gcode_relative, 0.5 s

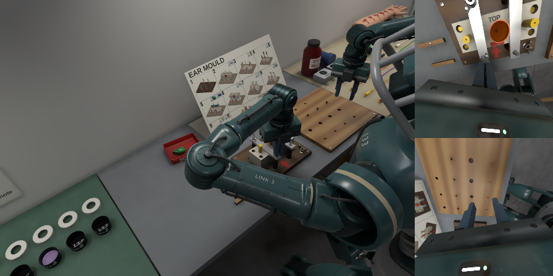R 338 -224 136, 0 0 -100, -95 -30 0, 38. L 333 113 88, -1 -1 -100, -44 -90 1, 3. Base. Camera -76 621 751, 63 -39 -67, -60 -79 -10

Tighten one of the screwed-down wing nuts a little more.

T2 G91 G1 X1.1 Y2.9 Z-0.1 A-0.3 B-0.5 C-14.8 S0.0
